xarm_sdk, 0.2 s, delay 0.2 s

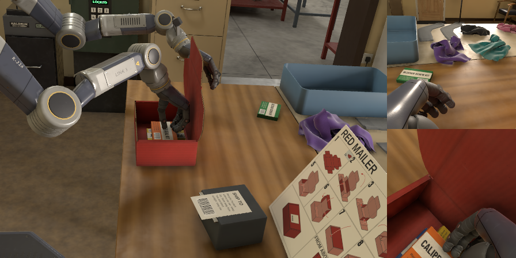R 579 2 59, -12 -2 -99, 97 22 -12, 11, tips 15 34 125, 21 59 125, 4 60 125, -12 60 122, -27 63 109. L 690 154 123, 1 -64 -77, -100 -1 0, 63, tips 15 -8 124, 21 -87 126, 4 -86 125, -13 -87 122, -27 -88 109. Base. Camera 447 -1111 675, 16 86 -49, 99 -13 9
right.set_servo_cartesian([578.8, 2.3, 58.5, -172.9, -0.2, 103.1])
right.set_gripper_position(97)
right.move_thumb(14.8, 33.9, 124.6)
right.move_index(21.0, 59.5, 125.2)
right.move_middle(3.8, 60.3, 125.5)
right.move_ring(-12.4, 60.1, 121.8)
right.move_little(-27.5, 62.5, 109.4)
left.set_servo_cartesian([690.2, 153.8, 123.4, -179.9, -40.0, -89.3])
left.set_gripper_position(561)
left.move_thumb(15.2, -7.8, 124.5)
left.move_index(21.2, -86.6, 125.6)
left.move_middle(4.2, -85.8, 125.0)
left.move_ring(-12.7, -86.9, 121.6)
left.move_little(-27.1, -87.9, 109.2)
base.move(0.0, 0.0, 0.0)

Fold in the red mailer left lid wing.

right.set_servo_cartesian([577.1, 0.8, 48.0, -172.0, 0.2, 102.9])
right.set_gripper_position(184)
right.move_thumb(15.6, 34.2, 123.8)
right.move_index(22.0, 74.1, 127.9)
right.move_middle(3.1, 65.9, 128.2)
right.move_ring(-12.4, 60.6, 121.9)
left.set_servo_cartesian([652.2, 149.1, 122.7, -180.0, -40.0, -89.3])
left.set_gripper_position(475)
left.move_thumb(15.0, -14.8, 124.5)
left.move_index(21.2, -82.6, 125.6)
left.move_middle(4.2, -81.8, 125.0)
left.move_ring(-12.7, -81.9, 121.6)
left.move_little(-27.1, -83.9, 109.2)
base.move(0.0, 0.2, 0.0)
